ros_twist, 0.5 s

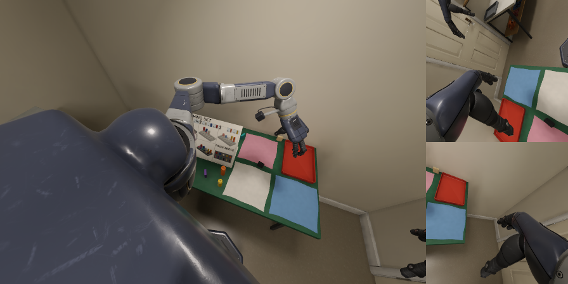R 461 -239 444, 0 0 -100, 100 0 0, 96, tips 15 -12 123, 21 106 124, 4 106 125, -13 107 122, -28 104 102. L 543 153 406, 27 2 -96, 16 98 7, 96, tips 15 12 123, 24 -105 124, 6 -106 125, -10 -40 67, -22 -39 60. Base. Head 52 52. Camera 81 59 878, 38 48 -79, 79 -62 0

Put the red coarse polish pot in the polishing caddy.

right_twist: {linear: {x: 0.000, y: 0.001, z: 0.000}, angular: {x: 0.00, y: 0.00, z: 0.00}}
right_gripper: {position: 0.096}
right_thumb: {thumb_x: 0.000, thumb_y: 0.000, thumb_z: 0.000}
right_index: {index_x: 0.000, index_y: 0.000, index_z: 0.000}
right_middle: {middle_x: 0.000, middle_y: 0.000, middle_z: 0.000}
right_ring: {ring_x: 0.000, ring_y: 0.000, ring_z: 0.000}
right_little: {little_x: 0.000, little_y: 0.000, little_z: 0.000}
left_twist: {linear: {x: -0.031, y: 0.137, z: -0.053}, angular: {x: -0.09, y: 0.10, z: 0.10}}
left_gripper: {position: 0.096}
left_thumb: {thumb_x: 0.000, thumb_y: 0.000, thumb_z: 0.000}
left_index: {index_x: 0.000, index_y: 0.000, index_z: 0.000}
left_middle: {middle_x: 0.000, middle_y: 0.000, middle_z: 0.000}
left_ring: {ring_x: 0.000, ring_y: 0.000, ring_z: 0.000}
left_little: {little_x: 0.000, little_y: 0.000, little_z: 0.000}
cmd_vel: {linear: {x: 0.000, y: 0.000}, angular: {z: 0.000}}
head: {pan: 0.00, tilt: 0.00}
